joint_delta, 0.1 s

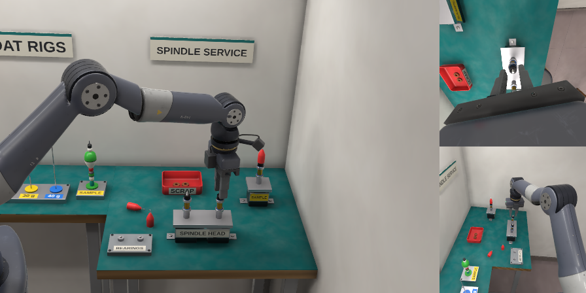R joints -5 56 47 0 78 7, 664 55 150, -1 1 -100, -5 -100 -1, 27. Torso joints 490. Base. Camera 186 -1042 921, 34 81 -48, 93 -36 6

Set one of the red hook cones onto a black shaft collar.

R491467522500510509500 B500500500
